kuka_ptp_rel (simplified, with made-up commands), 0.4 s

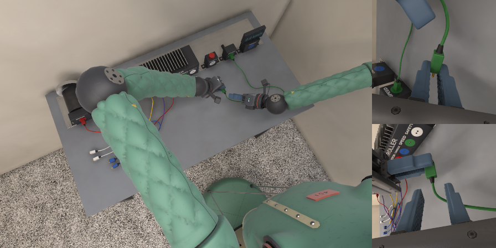R joints 55 59 -102 126 -18 -38 -40, 602 -148 98, 69 50 -52, -1 -71 -71, 31. L joints 96 12 -143 99 -127 -8 -58, 669 -124 82, -2 -71 -71, 1 71 -71, 12. Torso joints 863. Base. Camera 320 257 1141, 24 -13 -96, -45 -89 1

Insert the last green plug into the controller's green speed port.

R: PTP_REL {A1 0.22, A2 -1.67, A3 0.47, A4 -2.00, A5 0.96, A6 0.09, A7 0.11}
L: GRIP(0.0)
